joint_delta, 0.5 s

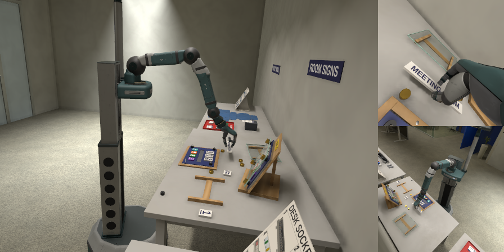R joints 16 71 89 -18 -1, 642 -152 67, 0 -1 -100, 97 -26 1, 10, tips 15 28 124, 15 63 125, 6 43 67. Torso joints 887. Base. Camera 170 -1566 606, 14 95 -28, 99 -13 5

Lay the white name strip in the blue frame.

R562443718339444490t501510497i502490497m500501495
